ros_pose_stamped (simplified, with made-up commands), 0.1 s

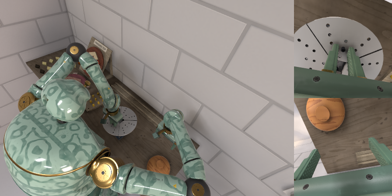R 409 -320 192, 0 0 -100, 13 99 0, 99. L 338 -8 128, 0 0 -100, 2 100 0, 19. Base. Camera -29 -420 992, 58 33 -75, 59 -80 10
right_pose: {position: {x: 0.4089, y: -0.3202, z: 0.1922}, orientation: {x: -0.063, y: -0.998, z: -0.001, w: 0.001}}
right_gripper: {position: 0.0994}
left_pose: {position: {x: 0.3382, y: -0.0077, z: 0.1277}, orientation: {x: -0.012, y: -1.000, z: -0.002, w: 0.001}}
left_gripper: {position: 0.0187}
base: {forward: 0.0000, left: 0.0000, turn_left: 0.000}

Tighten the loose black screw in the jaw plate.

right_pose: {position: {x: 0.4091, y: -0.3198, z: 0.1922}, orientation: {x: -0.063, y: -0.998, z: 0.000, w: 0.001}}
left_pose: {position: {x: 0.3385, y: -0.0068, z: 0.1271}, orientation: {x: 0.032, y: -0.999, z: -0.002, w: 0.002}}
left_gripper: {position: 0.0087}
